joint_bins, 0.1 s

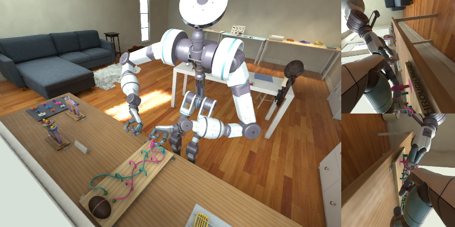R joints 17 70 -41 129 -3 -14 -15, 506 -222 59, 82 -1 -57, 1 100 0, 18, tips 24 31 133, 25 85 135, 9 54 93. L joints 13 32 -46 127 -15 -27 -37, 480 -40 57, 91 -4 -42, -1 99 -13, 2, tips 24 -41 133, 27 -71 135, 9 -56 80. Torso joints 500. Base. Camera 1014 422 813, -69 -43 -59, -57 82 5

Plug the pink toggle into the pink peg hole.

128 128 128 128 128 128 128 40 128 128 128 128 128 128 128 128 128 128 128 128 128 128 128 128 0 128 128 128 128 128 128 128 128 128 128 128 128 128
